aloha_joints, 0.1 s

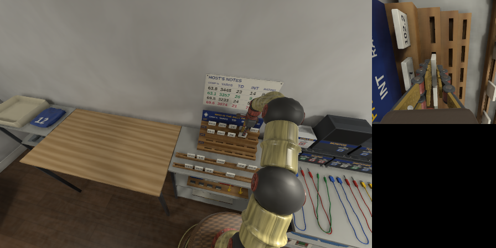R joints 24 39 24 67 0 49 83, 683 -290 161, 2 -1 -100, -96 30 -2, 9. Torso joints 281. Base. Camera 59 181 992, 67 -5 -74, -8 -100 0
[0.420, 0.673, 0.413, 1.178, 0.003, 0.850, 1.449, 0.07, 0.281, 0.000, 0.000, 0.000]

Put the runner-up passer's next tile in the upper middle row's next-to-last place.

[0.420, 0.690, 0.419, 1.171, 0.003, 0.834, 1.449, 0.00, 0.281, 0.000, 0.000, 0.000]
